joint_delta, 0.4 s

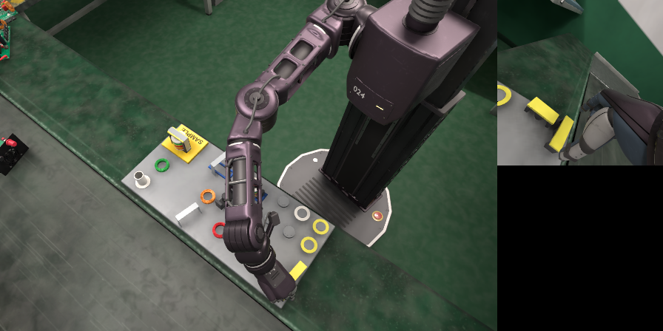R joints 82 -3 -97 47 119 -55 -55, 543 156 841, 0 0 -100, -6 100 0, 46, tips 13 -1 105, 13 78 107, 5 37 62, -8 33 55, -18 32 50. Torso joints 599. Base. Camera 675 208 1617, -31 -37 -87, -76 65 0

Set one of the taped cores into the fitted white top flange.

R476495505481492509479475t500518500i500485501m500500495r500500496l501500496 B500500500
